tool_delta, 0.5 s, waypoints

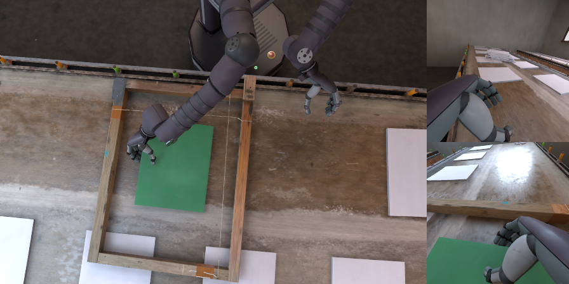R -279 1234 104, 13 77 -62, -92 33 22, 51, tips 15 10 140, 21 75 140, 4 75 141, -13 75 136, -28 78 120. L 360 1124 269, 0 70 -71, -99 10 10, 52, tips 15 -8 140, 21 -75 140, 4 -75 140, -13 -76 136, -28 -79 121. Camera 2051, -1 99 14, 100 1 0

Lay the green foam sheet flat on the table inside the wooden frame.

R500502501496501497499t500500500i500500500m500498500l500499500 L500500500500500500501t501501500i500500500m500500500r500500500l500501500
